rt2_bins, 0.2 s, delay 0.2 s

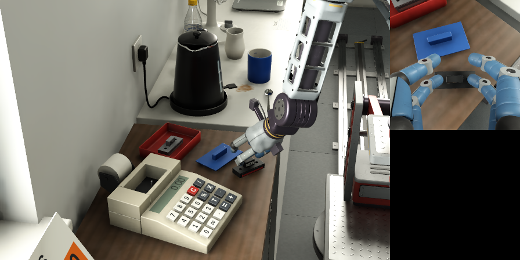R 419 -433 52, -46 -45 -76, -71 71 1, 40, tips 18 -28 147, 18 28 147, -18 28 147, -18 -28 147. Camera 1798 -296 943, -84 -17 -51, -18 98 -2

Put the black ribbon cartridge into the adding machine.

0 128 128 127 128 128 128 180 128 130 128 128 126 128 128 126 128 128 130 128
